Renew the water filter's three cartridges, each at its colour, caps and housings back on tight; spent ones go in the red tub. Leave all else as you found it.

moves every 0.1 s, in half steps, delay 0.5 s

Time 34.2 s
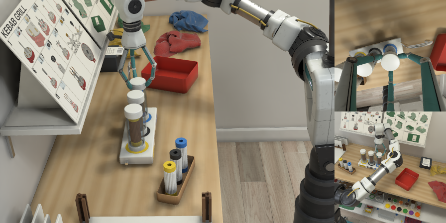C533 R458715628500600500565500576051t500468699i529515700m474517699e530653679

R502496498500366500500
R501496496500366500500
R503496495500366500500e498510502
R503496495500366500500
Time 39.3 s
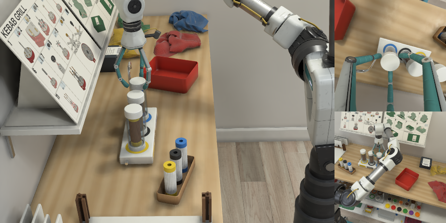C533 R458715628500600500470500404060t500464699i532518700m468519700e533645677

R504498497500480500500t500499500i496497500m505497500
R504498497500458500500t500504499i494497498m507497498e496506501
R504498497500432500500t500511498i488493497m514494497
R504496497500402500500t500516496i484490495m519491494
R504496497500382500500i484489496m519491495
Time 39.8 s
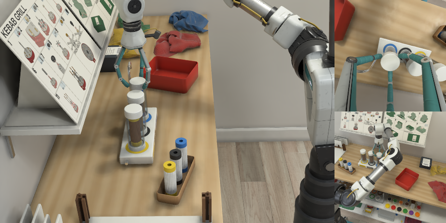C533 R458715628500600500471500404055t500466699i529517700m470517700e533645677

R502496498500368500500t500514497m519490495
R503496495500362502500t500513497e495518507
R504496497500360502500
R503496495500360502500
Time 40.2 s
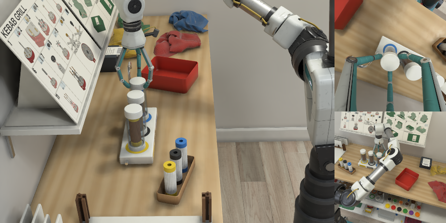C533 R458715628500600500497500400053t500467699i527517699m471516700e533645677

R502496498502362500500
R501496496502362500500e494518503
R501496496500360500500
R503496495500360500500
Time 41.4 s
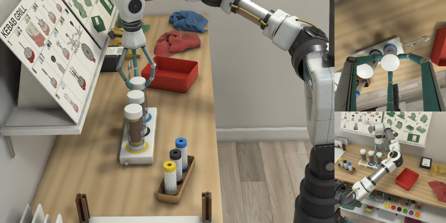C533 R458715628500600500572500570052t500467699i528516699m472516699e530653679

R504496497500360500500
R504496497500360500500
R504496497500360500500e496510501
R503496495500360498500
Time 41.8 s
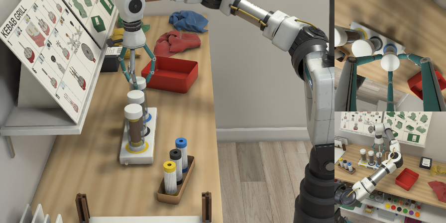C533 R458715628500600500500500600052t500467699i528516699m472516699e529655680

R503496495500360498500
R503496495500368500500
R504496497500406500500
hold
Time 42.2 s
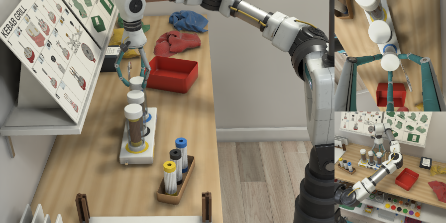C533 R458715628499600500428500569052t500467699i528516699m472516699e529657680

R504496497502482500500
hold
R504496497500498500500t500513498i485488495
hold
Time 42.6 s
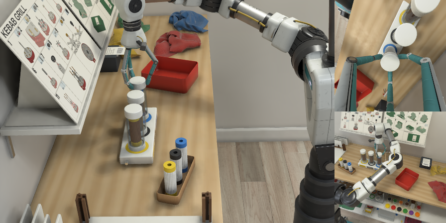C533 R458715628500600500400500498052t500468699i527517699m471516699e528659680

hold
R504496497500502500500t500506499i492494498m509494498
R504496497500504500500t500500499i499500500m500499500
R504498497500514500500t500499500i501501500m499500500
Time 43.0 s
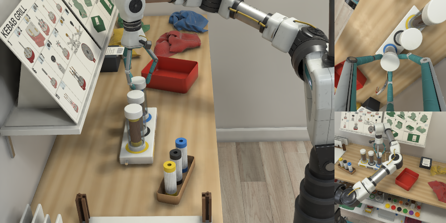C533 R458714628500600500401500484052t500468699i527517699m471516699e528659680

R504498497500528500500t500499500i501501500m499500500
R502498498500564500500t500498500i501501500m499500500
R502498498500598500500m499500500e502490498
R502496498500622500500i501500500
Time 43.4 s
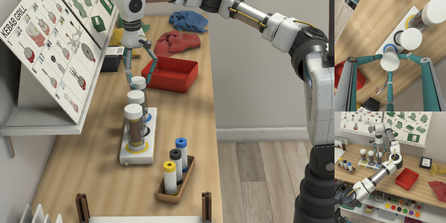C533 R458714628500600500401500484053t500467699i528517699m471517699e528659680

R502496498500630500500
R502498498500632500500t500501500
R502498498500634500500
R502498498500634500500t500500501i501501500m499500500e504490499
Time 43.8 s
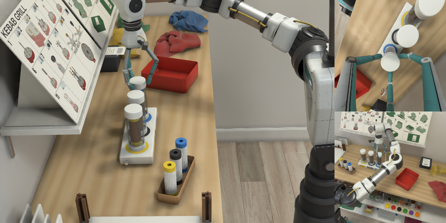C533 R458714628500600500400500507058t500465699i530518699m469518700e528659681

R504496497500634500500
R504498497500634500500t500499500
R502496498500634500500t500499500
R502498498500634500500
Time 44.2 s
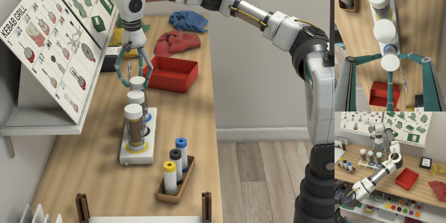C533 R458714628500600500431500573058t500465699i531518699m469518700e529657680

R502496498500634500500e504488497
R502498498502634500500
R502496498502634500500
R502498498500634500500
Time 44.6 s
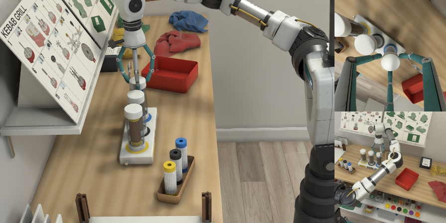C533 R458714628500600500502500600060t500464699i531519699m468518700e529655680

R502496498500634502500
R504498497500634500500e504488497
R504498497500634500500
R503498495500634500500
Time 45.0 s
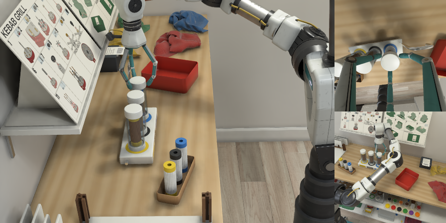C533 R458714628500600500572500570060t500464699i531519699m468518700e530653680

R502496498500634500500
R502496498500634500500
R502498498500636500500e503484493
R502498498500634500500
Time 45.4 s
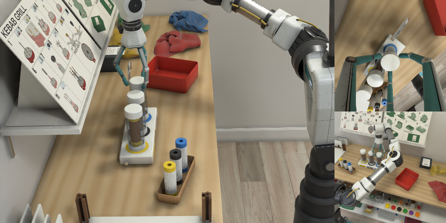C533 R458714628500600500600500499060t500464699i531519699m468518700e531651679

R502496498500634500500
R504496497500634500500
R502498498500628500500
R502498498500592500500
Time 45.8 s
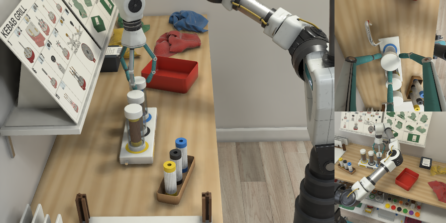C533 R458714628500600500571500429060t500464699i531519699m468518700e531649679

hold
hold
hold
hold
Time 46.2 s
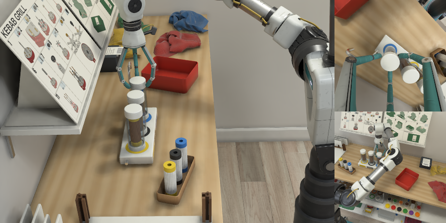C533 R458714628500600500501500400060t500464699i531519699m468518700e532646678

hold
Rt500505500i496497500m505498500
R504498497500498500500
R504496497500490500500t500505500i496497500m505498500
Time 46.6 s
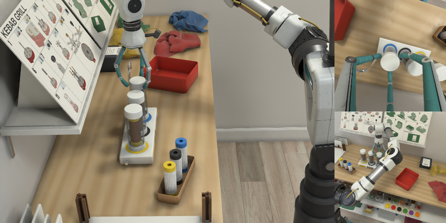C533 R458714628500600500471500404060t500464699i531519699m468518700e533644677

R504496497500480500500t500503499i497498499m504498499
R502498498500456500500t500508498i491494498m511494497e498504500
R502498498500432500500t500513497i485490496m518490495
R502496498500404500500t500514496i483489495m520489494
R502496498500382500500t500514497m519489495
R502496498500368502500
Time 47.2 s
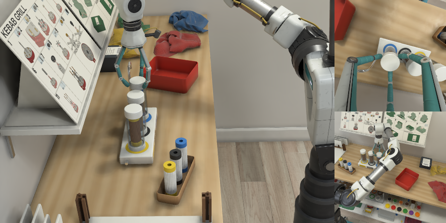C533 R458714628500600500472500404055t500467700i529517700m470517700e533645677

R503496495500362502500
R503496495500362502500
R501496496502362500500e494518503
R501496496502360500500
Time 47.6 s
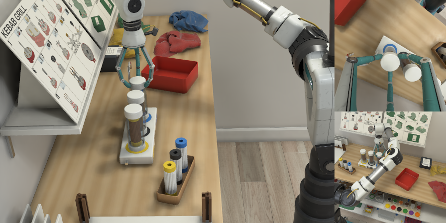C533 R458714628500600500506500400052t500468699i527516699m471517699e533645677

R501496496502360500500
R503496495500360500500e497514505
R504496497500360500500
R504496497500360500500
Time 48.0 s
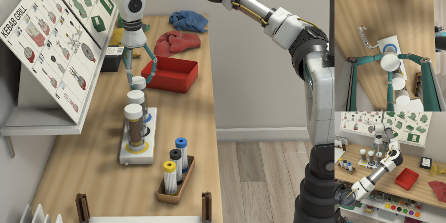C533 R458714628500600500574500433052t500468699i527516699m471516699e532649679

R503496495500360500500
R503496495500362500500
R504496497500362500500
R504496497500362500500e499512504
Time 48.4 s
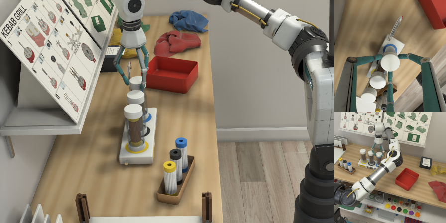C533 R458714628500600500600500506052t500468699i527516699m472517699e530651679

R504496497500360500500
R504496497500360500500
R504496497500360500500
R504496497500362500500
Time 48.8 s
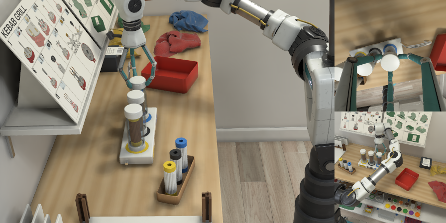C533 R458714628500600500564500577052t500468699i528516699m472517699e530653679

R504496497500362500500e496514503
R504496497500360500500
R504496497500360500500
R504496497500360500500
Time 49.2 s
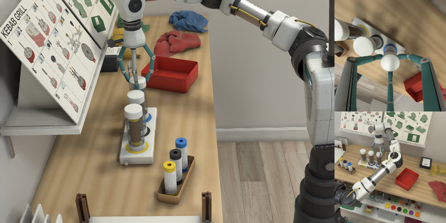C533 R458714628500600500489500599052t500468699i528516699m472517699e529655680

R502496498500368500500m517488495e496508499
R502496498502406500500
hold
R504496497500482500500
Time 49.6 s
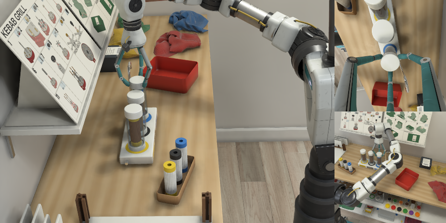C533 R458714628500600500421500561052t500468699i528516699m472517699e529657680

hold
hold
hold
Rt500507499i492494498m509494498
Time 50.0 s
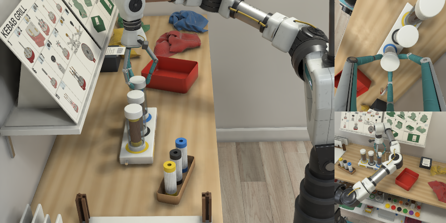C533 R458714628500600500400500492052t500468699i527516699m471516699e528659680

R502496498500504500500t500499500i500500501m501500500
R502496498500514500500i501500500m499500500
R502496498500530500500t500499500i501501500m499500500
R502498498502564500500t500498500i501501499m498500500
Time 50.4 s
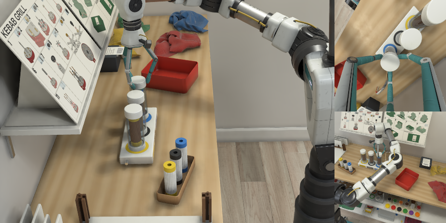C533 R458714628500600500401500484052t500468699i527517699m471516699e528659680

R502498498502596500500i501501500m498501500
R502498498500620500500i501501500m499501500
R504498497500630500500e507492503
R504498499500634500500t500499500i501500500
R504498497500634500500i501500500
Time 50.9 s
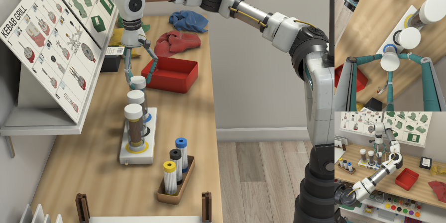C533 R458714628500600500400500491056t500466699i529517700m469518700e528659680

R502496498500634502500i501500500
R502496498500634502500
R502496498500634500500e506490501
R504498497500634500500
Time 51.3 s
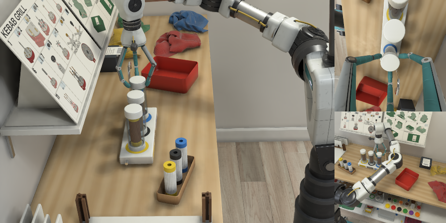C533 R458714628500600500413500550059t500464699i530518699m468518700e528658680

R502498498500636500500
R501498496500636500500
R502498498500634500500
R502498498500634500500e504488497
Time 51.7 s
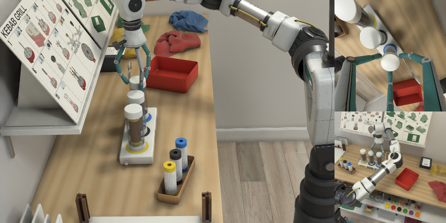C533 R458714628500600500473500596060t500464699i531518699m468518700e529656680

R504498497500634500500
R504496497500634500500
R503496495500634500500
R502498498502634500500
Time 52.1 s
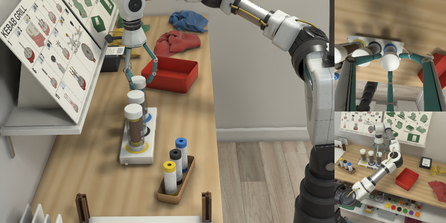C533 R458714628500600500549500587060t500464699i531518699m468518700e530654680

R502498498502634500500e503486493
R502498498500634500500
R502496498500634500500
R504496497500634500500
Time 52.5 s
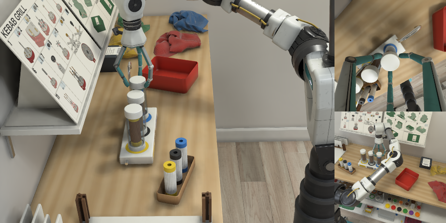C533 R458714628500600500596500528060t500464699i531518699m468518700e531651679

R502496498500634500500
R502498498500634500500e505482493
R502498498500636500500
R502498498500628500500
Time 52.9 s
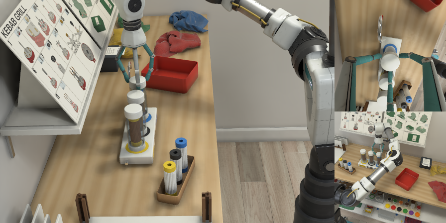C533 R458714628500600500588500452060t500464699i531518699m468518700e531649678

R504496497500592500500
hold
hold
hold
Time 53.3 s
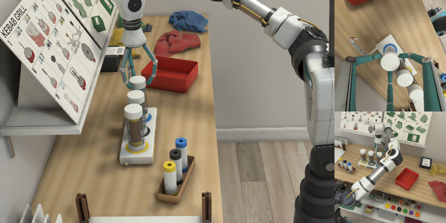C533 R458714628500600500529500404060t500464699i531518699m468518700e532647678

hold
R502498498
Rt500504500i496497500m505498500
hold
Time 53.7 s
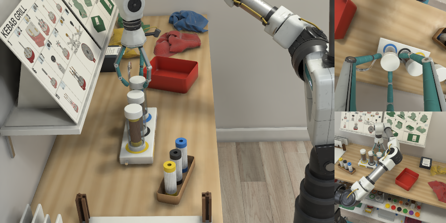C533 R458714628500600500471500404060t500464699i531518699m468518700e533644677

R501498496500494500500t500504500i496498500m505497500
R501498496500486500500t500501500m503498499
R502498498500468500500t500507499i491495498m510494498
R502498498500446502500t500513497i485491496m517492495
R502496498500418502500t500515497i483489495m519491495
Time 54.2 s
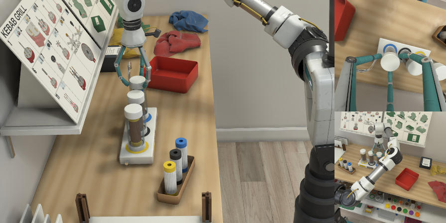C533 R458714628500600500470500405056t500466699i530517699m470517700e533644677

R504496497500392500500
R504496497502374500500t500513497
R503496495502364500500i483490495e494514503
R504496497500362500500
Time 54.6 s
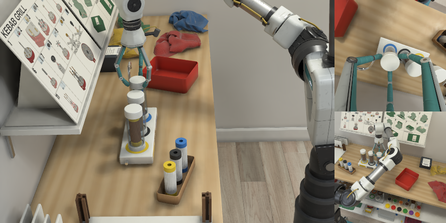C533 R458714628500600500481500402053t500467699i528516699m471516700e533644677

R503496495500360500500
R502496498500360500500
R501496496500360500500
R503496495500362500500
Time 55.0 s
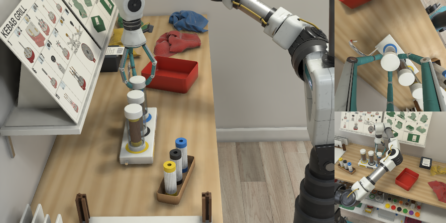C533 R458714628500600500541500409052t500468699i528516699m471516699e532647678

R504496497500362500500e497518507
R504496497500360500500
R504496497500360500500
R504496497500360500500
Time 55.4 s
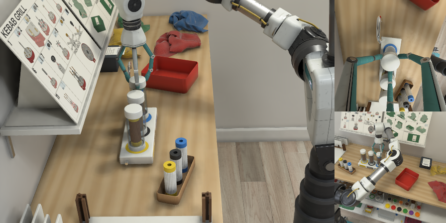C533 R458714628500600500594500467052t500468699i528516699m471516699e531649678

R504496497500360500500e499512504
R504496497500360500500
R504496497500362500500m519492495
R504496497500362500500
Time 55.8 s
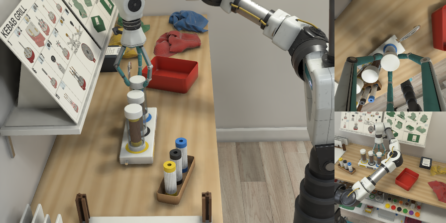C533 R458714628500600500589500545052t500468699i528516699m471516699e530652679

R504496497500362500500
R502496498500360500500e496514503
R502496498500360500500
R502496498500360500500
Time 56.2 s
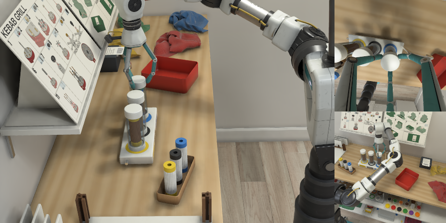C533 R458713628500600500529500596052t500468699i528516699m472516699e530654679

R502496498500360500500
R502496498500360500500e498510502
R502496498500362500500
R504494497500386500500
